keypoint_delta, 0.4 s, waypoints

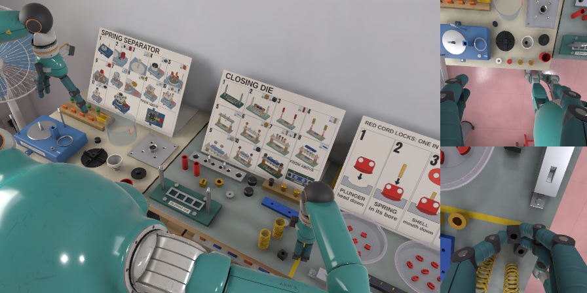R 247 950 568, 0 100 0, -24 0 -97, 15, tips 0 -16 145, 12 16 147, -12 16 147. L -416 666 852, 0 100 0, 87 0 -49, 126, tips 0 75 145, 12 -74 147, -12 -74 147. Base. Camera 1794, 2 70 71, 100 -3 0

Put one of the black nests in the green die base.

R471428515497500486503500516t500511496i500491497m500491497 L500500500 B500500500
